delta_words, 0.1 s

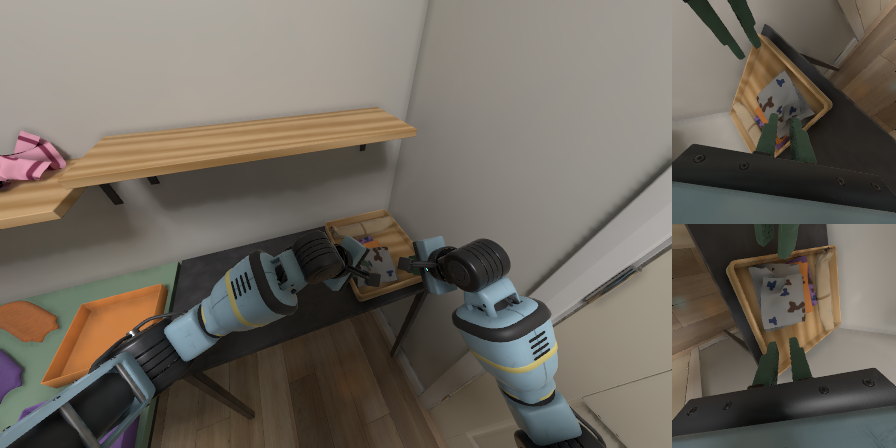R 190 456 352, -18 78 60, -21 -63 75, 17. L 65 463 349, 48 75 46, -55 66 -51, 18. Base. Head 0 42. Camera 597, 0 67 74, 100 0 0

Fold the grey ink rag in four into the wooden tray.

R up 4 near 1 tipaway 1 tipleft 1 open 40 L left 3 up 5 near 2 tipaway 0 open 40 B500500500
